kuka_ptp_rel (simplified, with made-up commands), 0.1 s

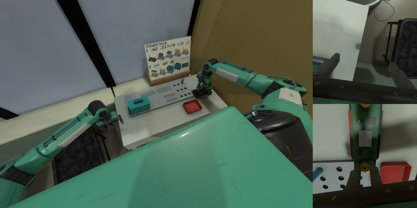R joints 29 70 -42 83 73 -77 -89, 517 -603 854, 0 0 -100, -100 -9 0, 19. L joints 43 34 -68 110 52 -96 67, 473 122 845, 0 0 -100, 0 100 0, 110. Torso joints 716. Base. Camera 119 -31 1494, 50 -22 -83, -41 -91 0

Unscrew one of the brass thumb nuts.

R: PTP_REL {A1 0.26, A2 0.21, A3 -0.51, A4 0.14, A5 0.14, A6 0.33, A7 -11.92}
R: GRIP(0.0)
